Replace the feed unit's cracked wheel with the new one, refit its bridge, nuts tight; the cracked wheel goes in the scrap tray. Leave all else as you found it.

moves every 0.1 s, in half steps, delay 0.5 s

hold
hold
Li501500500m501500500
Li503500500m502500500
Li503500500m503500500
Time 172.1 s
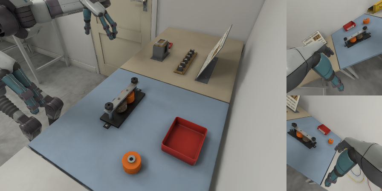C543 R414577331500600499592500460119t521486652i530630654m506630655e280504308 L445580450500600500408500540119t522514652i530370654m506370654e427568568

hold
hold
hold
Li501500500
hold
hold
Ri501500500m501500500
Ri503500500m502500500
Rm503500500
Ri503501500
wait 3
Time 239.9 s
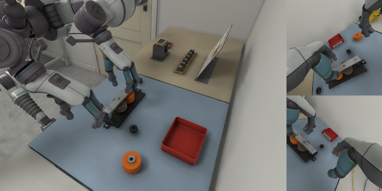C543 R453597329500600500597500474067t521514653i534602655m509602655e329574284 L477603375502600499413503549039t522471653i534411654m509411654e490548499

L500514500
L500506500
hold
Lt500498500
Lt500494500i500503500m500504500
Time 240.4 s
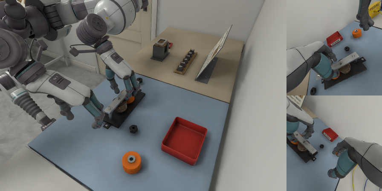C543 R453597329500600500597500474067t521514653i534602655m509602655e329574284 L477610375502600499413502549036t522470653i533413654m509413654e491552499

Lt500494500i500507500m500507500
Lt500495500i500510500m500510500
Lt500496500i500501500m500504500
Lt500497499i500502499
Lt500493498i500503499m500501499
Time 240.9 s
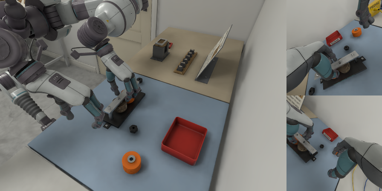C543 R453597329500600500597500474067t521514653i534602655m509602655e329574284 L477612375502600499413503549035t521469653i533414654m509414654e491552499

Lt500491498i500505500m500504499
Li499505499m500505498
Lt501491498m500506498
Lt501489498i499505499m500506498
Lt501488497i500505499m500506498
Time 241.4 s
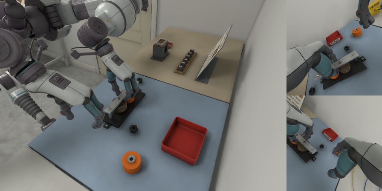C543 R453597329500600500597500474067t521514653i534602655m509602655e329574284 L477612375502600498413503549025t522465653i534419654m509419655e491552499

L500494500
L500484500t501487496i499506498m499507497
L500476500t501486496i499507498m499508497
L500474500
L501466504t501484496i499507498
L505456509t501483495i499508498m500509497e493472512
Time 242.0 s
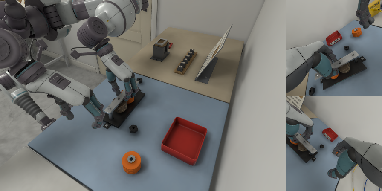C543 R453597329500600500597500474067t521514653i534602655m509602655e329574284 L477612375502600498413503549023t522464653i534420655m509420654e491552499

L518462532t502482495
L533476559t502481495i499509498
R506502513 L542490577t502480494i499509497m499510496
R515502527 L546494580i499510497e488510590
R526504544 L545498578t502479494m499511496e484508591
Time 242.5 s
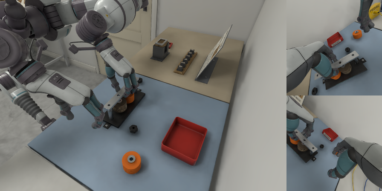C543 R453597329500600500597500474067t521514653i534602655m509602655e329574284 L478603376502600498413503549023t522463653i534420654m509420654e490548500

R533504559 L545496578t502478493i498511497e481512587
R538504570 L545498578e478516586
R542504575 L546498580t502476492m499512495e474514585
R542506575 L546498580
R542506575 L543496579t502475492i499513496m499513495
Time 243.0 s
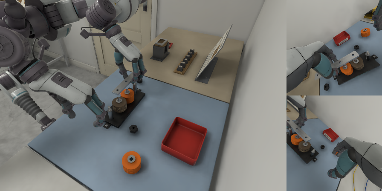C543 R455598333500600500597500474067t521514653i534602655m509602655e334574284 L487600392502600498413503549022t522463653i534420654m509420654e487550523

R539506574 L539496574t502474491
R538506570e575492525 L537496566e472512565
R529510554 L530498551t503472490i498514495m499514494e475506547
R519514534500500500500 L519498536
R509512514 L510498518t503470490i497515495m499515494
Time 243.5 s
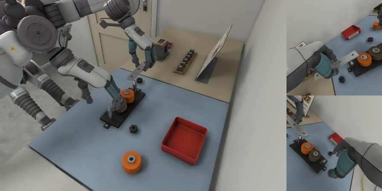C543 R467599354500600500597500474067t521514653i534602655m509602655e356574288 L500599416502600498413503549022t522463653i533420654m509420654e480555546

hold
Lt503469489
hold
Lt503470489
R501508504
